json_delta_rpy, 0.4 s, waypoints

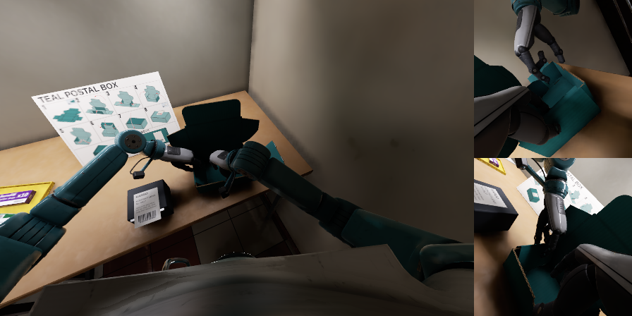R 404 19 939, 6 3 -100, 81 58 6, 33, tips 16 14 124, 15 80 125, 6 43 74. L 455 138 900, 3 -11 -99, -16 98 -11, 0, tips 16 -51 121, 15 -83 125, 7 -42 55. Base. Head -6 54. Camera 117 -6 1416, 59 -6 -81, -10 -99 0

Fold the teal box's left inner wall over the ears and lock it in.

{"right": {"position": {"x": 9.3, "y": 3.3, "z": -31.8}, "rotation": {"roll": 0.3, "pitch": 0.0, "yaw": -1.9}, "thumb": {"thumb_x": 0.0, "thumb_y": -0.3, "thumb_z": 0.0}, "index": {"index_x": 0.1, "index_y": 0.5, "index_z": 0.0}, "middle": {"middle_x": -0.8, "middle_y": 0.0, "middle_z": -0.4}}, "left": {"position": {"x": -2.0, "y": -0.8, "z": -22.1}, "rotation": {"roll": 3.4, "pitch": 1.9, "yaw": -0.2}, "thumb": {"thumb_x": -0.1, "thumb_y": -1.6, "thumb_z": -0.7}, "index": {"index_x": 0.6, "index_y": 14.9, "index_z": -0.9}, "middle": {"middle_x": -0.3, "middle_y": -3.6, "middle_z": 7.5}}}
